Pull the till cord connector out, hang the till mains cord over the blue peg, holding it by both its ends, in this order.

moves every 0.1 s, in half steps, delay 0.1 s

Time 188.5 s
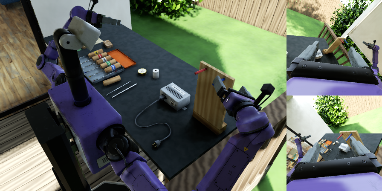C542 R566627402501513599590543493094e512671309 L463628540597519484493457410094e355677526

hold
B495500495
B481500483
B466501468
R487494486 L490494487 B456502458
B456502458
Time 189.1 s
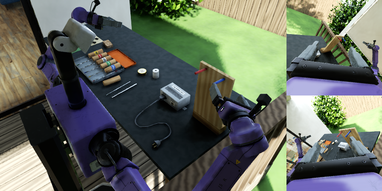C542 R556628384509513599589543486094e493671295 L464628529595519476486457411094e354677525

B465501468
B481500484
R515506519 L513508518
hold
hold
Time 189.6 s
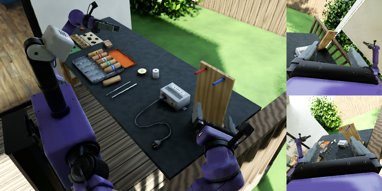C542 R546628371515513598588543481094e478671285 L463628522594519471481457412094e353677523

hold
hold
hold
hold
hold
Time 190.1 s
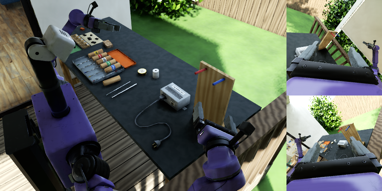C542 R545627370515513598588543481094e478671285 L462628521594519471481457412094e353677523

hold
hold
hold
hold
R493526514489500509500 L512522501502496504500
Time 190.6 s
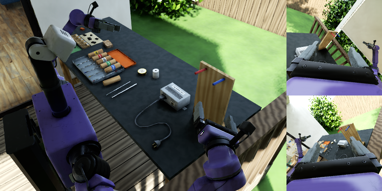C542 R545627370515513598588543481094e478671285 L462628521594519470481457412094e353677523

R482554528473500519497 L522546501503492507496
R469586543459502530500 L533574500506488513500
R460606553449504534500 L540592502506486517495
R456618557443506534497 L547604503506484519500
R456622557440508533495 L549610502507484521497
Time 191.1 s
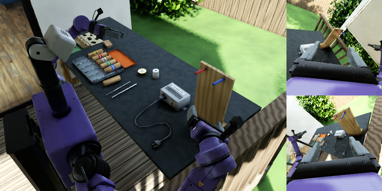C542 R539644379512541590579552466088e480670286 L469642521594528479491459409088e352679522

R457622556441510529500 L549612502509482520500
R457622556443510524500 L548610500509482520497
R455620555445512518500 L548612500509482520500
R457618555447512515496 L548610500508482518500
R457616555449514508500 L548610500506482519500
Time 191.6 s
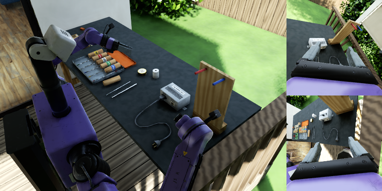C542 R530670391508575566566545440082e487667291 L479665522590542492509465407082e353677523

R458616554451514504500 L549610502507482521495
R459614556455514498500 L549610502507482521500
R459612556460512494496e563492557 L547610503509482520497
R459612556465512490500e564496563 L547610501509482520500
R460610557467510486500 L547610501509482520500
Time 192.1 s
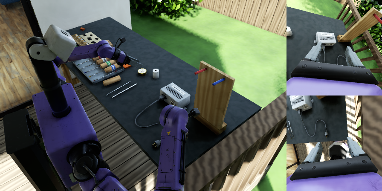C542 R521694402514592537560522423078e499664302 L489688522584555506525472407074e361672527

R461610559473510484500 L547610501509482520500
R462608561478508481495 L547610503508482518495
R462608561484506479500 L547610501508482518500
R463606563489504476500 L547608501509482520500
R461606564496500476500 L547608501509482520500e604484512
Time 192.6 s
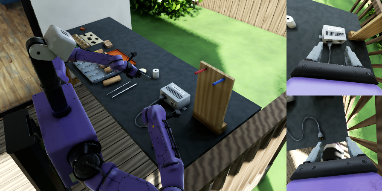C542 R514714414527594522557503418073e510664316 L498709522575564518538480410069e374666531

R462606566501498478496 L547608501509482520495e613494506
R460608566506498480500e533542602 L547610501507482521500
R461606568511496480500 L547608501506482519500
R461606568516494482500 L545604502508482518500
R462598566518492486497 L542596501507484516496
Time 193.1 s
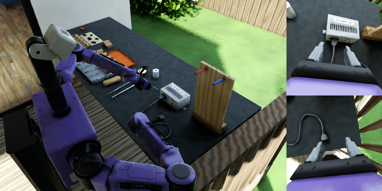C542 R506737427541588524557496418069e518670338 L508732523562573530551492414064e397665532

R468584556517492490500 L535578500507486515500
R475564542514494492500 L526560499505490511500
R484538527511496495500 L515534500503494507500
R492518512 L506516499
hold
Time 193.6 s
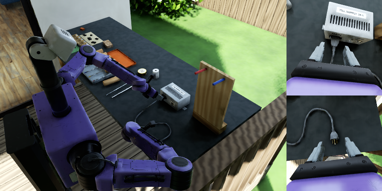C542 R500751437546582534560500420066e519681351 L514746523552577537558500419060e414668529

hold
hold
hold
hold
R509514505 L510512507
R518528510499502498500 L518526511
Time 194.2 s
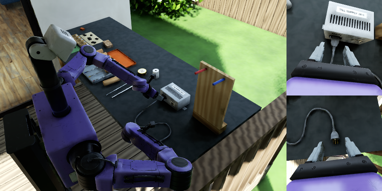C542 R501752437546582535560500420066e519681351 L514746523552577537558500419060e415668529

R524538513 L525536517500498500500
R524542513498504501500 L527538516
R524540513 L527538516
R521536512500504500500 L524534513502500499500
R515526509 L516524510
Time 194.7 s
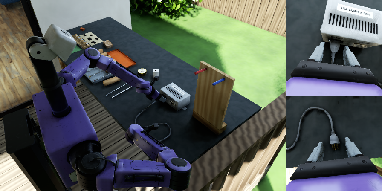C542 R505759440546582533559499419066e518685353 L519754526552577538559500419060e419672527

hold
hold
R500500500500500500460 L500500500500500500460
R500498500500500500460 L500498500500500500460
R500498500500500500460 L500500500500500500460
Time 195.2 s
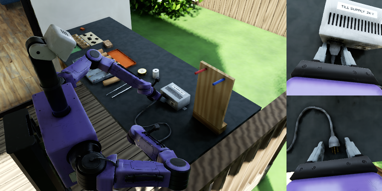C542 R506762441547582533558499419049e518687354 L521756527552577538559500419031e421673526

R500500500500500500466 L500500500500500500490
R500500500 L500500500500500500490
L500500500500500500490
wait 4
L494500496
L487500491
L480500485
L474500481
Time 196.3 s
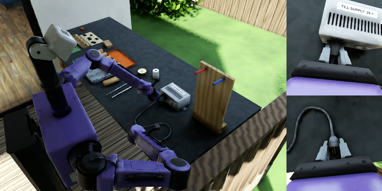C542 R507762441547582533558500419033e518686354 L521756527552576538559500419028e421673526

L467498475
L460498470
L457498467
L460498470
L481498487
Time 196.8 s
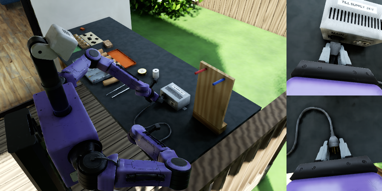C542 R507762441547582533558499419033e518687354 L516756524552576538559500419028e419673527

hold
hold
hold
hold
hold
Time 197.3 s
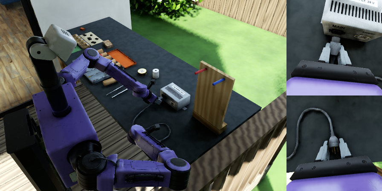C542 R506762441547582533558499419033e518687354 L514756522552577538559501419028e417672528

hold
R505474498 L497490499490486492500
R509444496501500497500 L495480498480472485500
R515410493503500497500 L492472497473460479500
R518388492503500497500e507446466 L491470495470456478500
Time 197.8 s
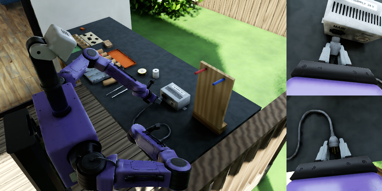C542 R507757441547582533558500419033e519682352 L514754522552576538566492425028e415673529

R522374490503500497500 L493472494470456478500
R524368489503500497500 L494472496469456479500
R526366489502500495500 L496474495469456479500
R527368488502500495500 L494474496469454479500
R531368486502500495500 L494476496470456478500
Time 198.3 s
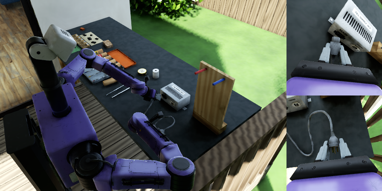C542 R512731439549580535558500419033e519669343 L512748521552576538582467454028e411674530

R536370484505500496500 L494476496470456478500
R540370482505500496500 L494476496470456478500
R544372480 L497476497469456479500
R547374479503502497500 L496476495469456479500
R552376479503502497500e483466462 L494478496469456479500
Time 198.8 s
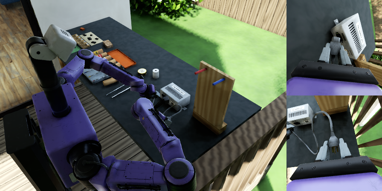C542 R520704435551577537558500419033e516658334 L511743520552576538584447491028e409675531

R556378477504502494500 L494476496470456478500
R557378475 L494476496470454478500
R560380473504500494500 L496476495470456478500
R562382472 L494476496470456478500
R562384472505500496500 L494476496470456478500
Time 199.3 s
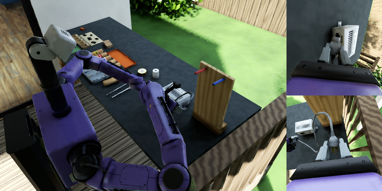C542 R532679430554575538558500418033e512652327 L510738519552576538572437529028e406677531

R564384471505500496500 L494476496469456479500
R564382471504502494500 L494474496469456479500
R564382471504502494500 L494474496469456479500
R560388473 L494472496470456478500
R557396475504500494500 L494472496470456478500
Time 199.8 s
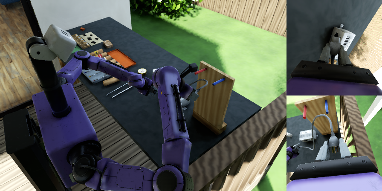C542 R544657425556573540558500418033e510647325 L509734519552577537549437560028e404677531

R545416478 L494474496470456478500
R534438483 L494474496472460482500e491522500
R519462489 L497482497481472487500e493526499
L497490499e495524498
L498498501497494497500e497512499
